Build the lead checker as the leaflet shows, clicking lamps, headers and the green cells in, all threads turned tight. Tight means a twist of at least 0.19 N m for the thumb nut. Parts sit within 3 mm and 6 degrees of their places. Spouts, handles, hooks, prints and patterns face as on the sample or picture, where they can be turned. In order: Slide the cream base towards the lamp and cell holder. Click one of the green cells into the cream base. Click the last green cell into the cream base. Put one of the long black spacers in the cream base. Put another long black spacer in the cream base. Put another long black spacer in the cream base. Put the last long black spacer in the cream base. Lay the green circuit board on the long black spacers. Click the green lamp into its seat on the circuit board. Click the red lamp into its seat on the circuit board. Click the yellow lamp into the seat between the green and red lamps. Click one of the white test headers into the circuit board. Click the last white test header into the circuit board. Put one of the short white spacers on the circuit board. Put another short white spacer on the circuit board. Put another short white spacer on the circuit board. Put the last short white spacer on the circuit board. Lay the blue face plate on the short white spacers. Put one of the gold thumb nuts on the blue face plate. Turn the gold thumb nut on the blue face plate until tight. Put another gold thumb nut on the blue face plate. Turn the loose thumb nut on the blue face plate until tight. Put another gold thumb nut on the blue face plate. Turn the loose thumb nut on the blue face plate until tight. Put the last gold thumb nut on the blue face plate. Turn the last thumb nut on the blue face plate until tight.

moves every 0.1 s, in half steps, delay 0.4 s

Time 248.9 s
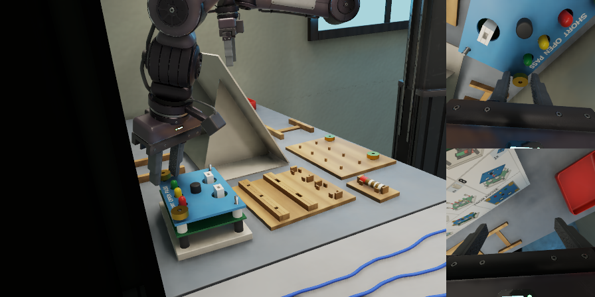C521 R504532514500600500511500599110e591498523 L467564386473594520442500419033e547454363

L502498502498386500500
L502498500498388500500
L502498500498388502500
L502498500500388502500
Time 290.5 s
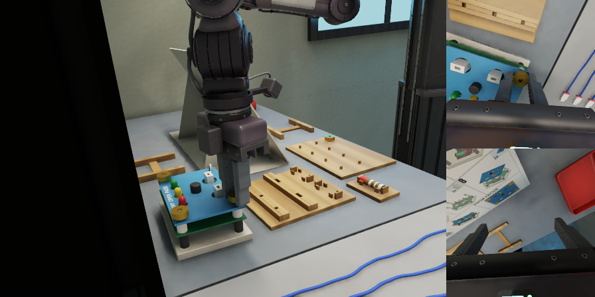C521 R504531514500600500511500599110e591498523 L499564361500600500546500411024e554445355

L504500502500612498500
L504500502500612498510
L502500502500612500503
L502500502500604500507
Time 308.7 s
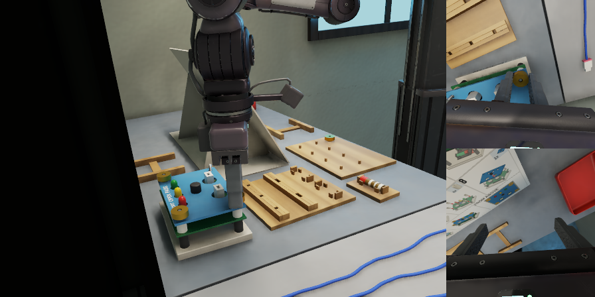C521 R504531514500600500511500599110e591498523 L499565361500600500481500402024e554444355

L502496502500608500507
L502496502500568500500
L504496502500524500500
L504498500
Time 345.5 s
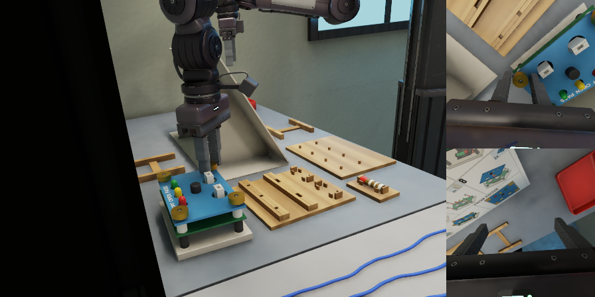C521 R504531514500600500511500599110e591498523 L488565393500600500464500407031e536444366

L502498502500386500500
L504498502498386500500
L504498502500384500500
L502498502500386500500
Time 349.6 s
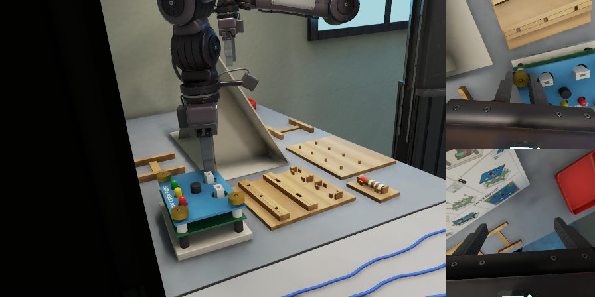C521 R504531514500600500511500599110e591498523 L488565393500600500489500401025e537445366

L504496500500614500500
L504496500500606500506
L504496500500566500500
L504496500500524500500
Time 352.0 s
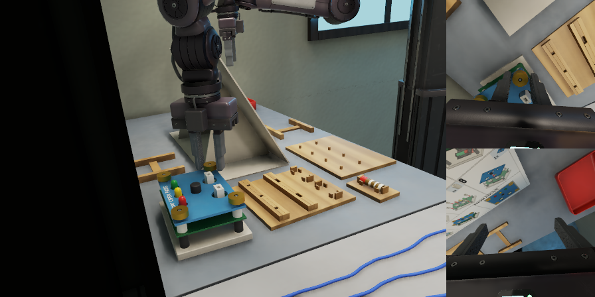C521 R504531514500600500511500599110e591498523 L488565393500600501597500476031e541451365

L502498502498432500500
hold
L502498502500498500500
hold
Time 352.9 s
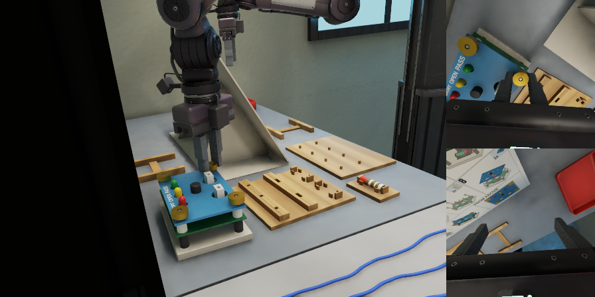C521 R504531514500600500511500599110e591498523 L488565393500600500566500575025e544455365

L502498502502612500500
L504498502502612500500
L504498500500610502500
L504498500500612502500
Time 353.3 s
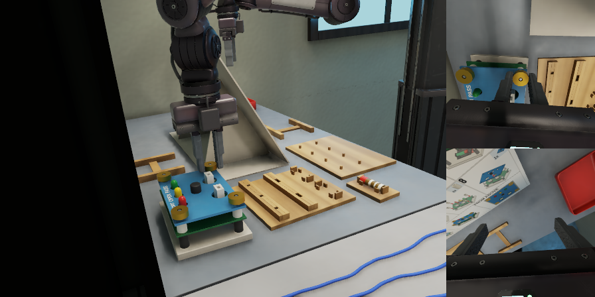C521 R504531514500600500511500599110e591498523 L488565393500600500598500519025e542452365

L504498502500614500500e483482507
L504498502500606500500
L504496500500566500500
L504496500500524500500
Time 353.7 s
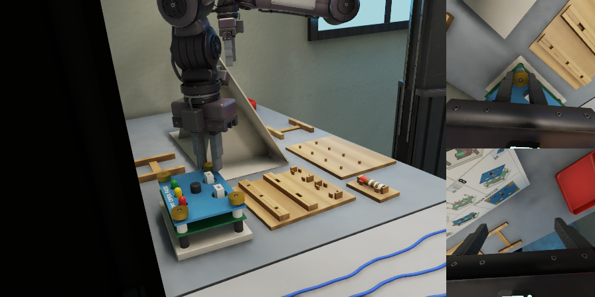C521 R504531514500600500511500599110e591498523 L488565393500600501580500440024e540450365

hold
hold
L502496500500528502500
L502496500500552502500
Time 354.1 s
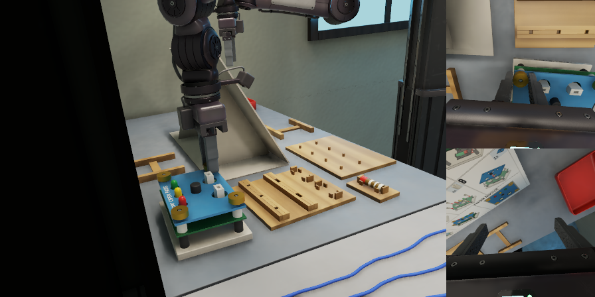C521 R504532514500600500511500599110e591498523 L488565393500600501531501405024e538447366

L502498500500538500500
hold
L502498500498506500500
hold
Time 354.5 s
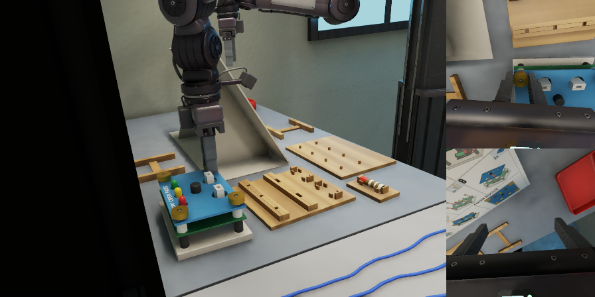C521 R504531514500600500511500599110e591498523 L488565393500600501517501401024e538446366

hold
L502498500500532500500
L502498500500556500500
L504498500500542500500
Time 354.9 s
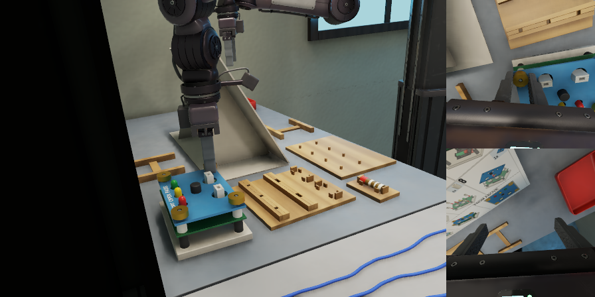C521 R504531514500600500511500599110e591498523 L488565393500600501506501400024e537446366

hold
hold
L502498500500502502510
L502498500500502502507
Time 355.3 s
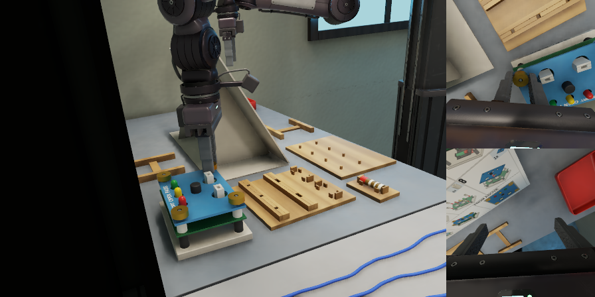C521 R504531514500600500511500599110e591498523 L488565393501600501482501402025e537445366

hold
hold
L502494504500500500515
L504480504
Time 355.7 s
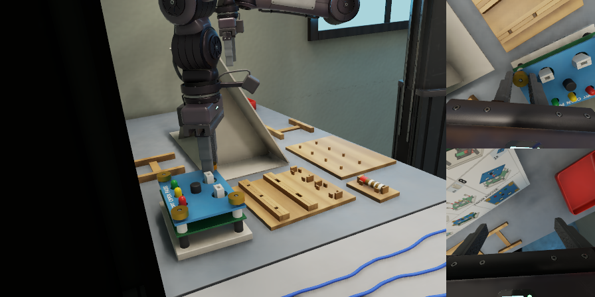C521 R504531514500600500511500599110e591498523 L488565393500600501479501402025e537445366

L510464501
L535452491
L566448481
L592452473
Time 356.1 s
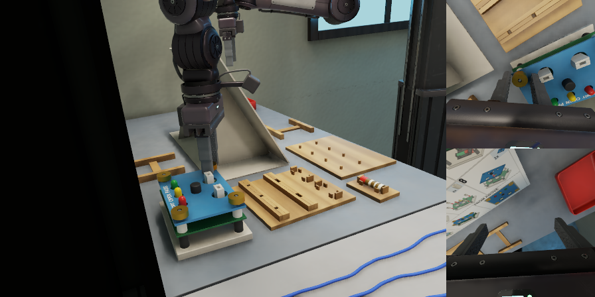C521 R504531514500600500511500599110e591498523 L488564393500600501479501402032e537445366

L604460470
L588474476
L559488486
L528498496
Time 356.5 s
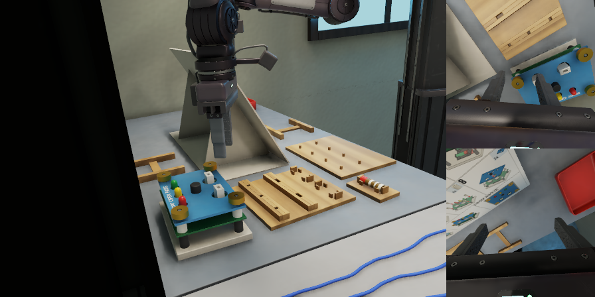C521 R504532514500600500511500599110e591498523 L498554390500600501479501402050e544439358

L508500501
hold
L502498500
hold
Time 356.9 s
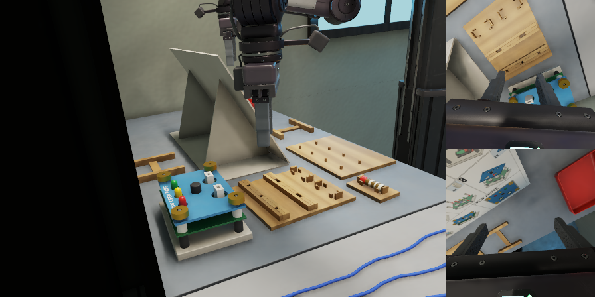C521 R505531514500600500511500599110e591498523 L514550385500600501479501402050e560433350

hold
hold
hold
L502498502
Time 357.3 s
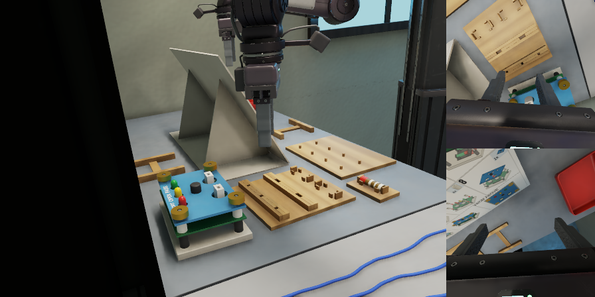C521 R504532514500600500511500599110e591498523 L514550385500600501479501402050e560432350

hold
hold
hold
hold
L502498500
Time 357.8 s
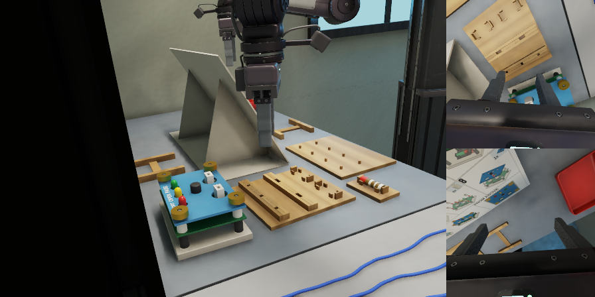C521 R504531514500600500511500599110e591498523 L514550385500600501479501402050e560432350

hold
hold
hold
hold
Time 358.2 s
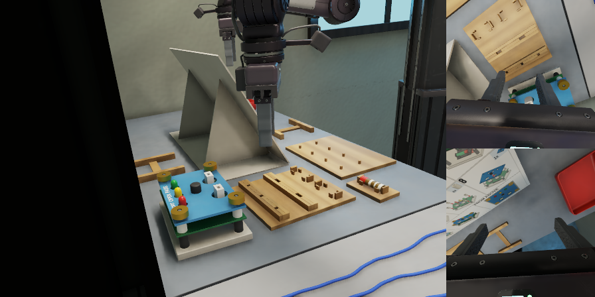C521 R504531514500600500511500599110e591498523 L515550385500600501479501402050e561432350

hold
hold
hold
hold
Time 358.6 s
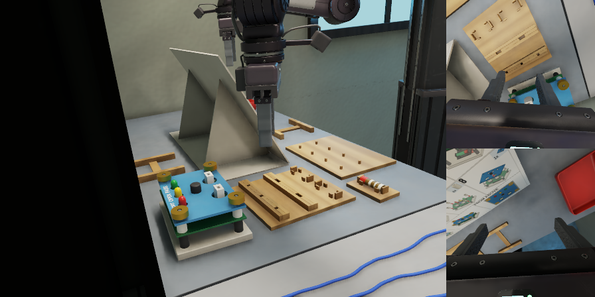C521 R504531514500600500511500599110e591498523 L514550385500600501479501402050e561432350

done
